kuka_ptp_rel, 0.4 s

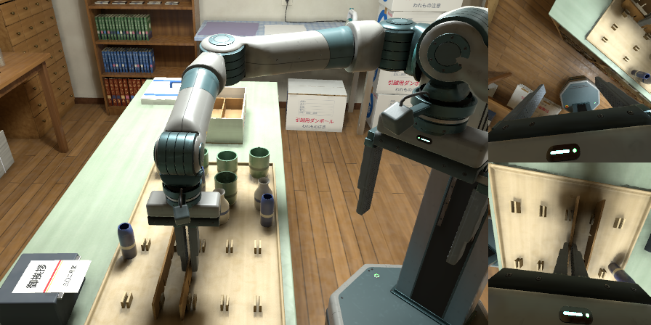R joints 89 36 -99 79 -89 80 -3, 706 -267 37, 0 0 -100, 71 -70 0, 8. L joints 95 23 -73 104 -80 107 -97, 550 67 257, 0 0 -100, 0 -100 0, 128. Torso joints 653. Base. Camera 1013 223 632, -58 -62 -53, -73 68 0

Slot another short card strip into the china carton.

R: PTP_REL {A1 -0.28, A2 -0.05, A3 -0.03, A4 -0.15, A5 -0.16, A6 -0.24, A7 -0.07}
R: GRIP(9.0)
